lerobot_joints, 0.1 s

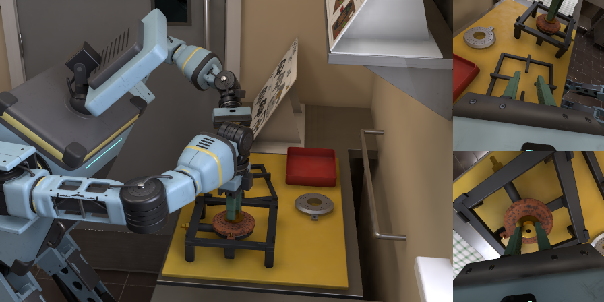R joints 121 -1 -82 77 -89 98 -103, 493 72 102, 0 0 -100, -2 100 0, 27. L joints 74 112 -54 126 -33 43 -67, 385 363 129, 40 -68 -62, -86 -52 1, 34. Torso joints 387. Base. Camera 1033 -1342 1057, -33 83 -46, 93 37 1
{"right_j1.pos": 120.8, "right_j2.pos": -0.6, "right_j3.pos": -81.9, "right_j4.pos": 77.1, "right_j5.pos": -89.4, "right_j6.pos": 98.3, "right_j7.pos": -103.0, "right_grip.pos": 25, "left_j1.pos": 73.7, "left_j2.pos": 111.6, "left_j3.pos": -54.5, "left_j4.pos": 126.3, "left_j5.pos": -33.2, "left_j6.pos": 42.9, "left_j7.pos": -67.2, "left_grip.pos": 31, "t1.pos": 386.7, "forward.pos": 0.0, "left.pos": 0.0, "turn_left.pos": 0.0}

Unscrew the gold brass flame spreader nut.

{"right_j1.pos": 120.7, "right_j2.pos": -0.2, "right_j3.pos": -81.7, "right_j4.pos": 77.6, "right_j5.pos": -89.6, "right_j6.pos": 98.2, "right_j7.pos": -131.4, "right_grip.pos": 0, "left_j1.pos": 73.7, "left_j2.pos": 111.6, "left_j3.pos": -54.4, "left_j4.pos": 126.4, "left_j5.pos": -33.3, "left_j6.pos": 42.9, "left_j7.pos": -67.1, "left_grip.pos": 31, "t1.pos": 386.7, "forward.pos": 0.0, "left.pos": 0.0, "turn_left.pos": 0.0}
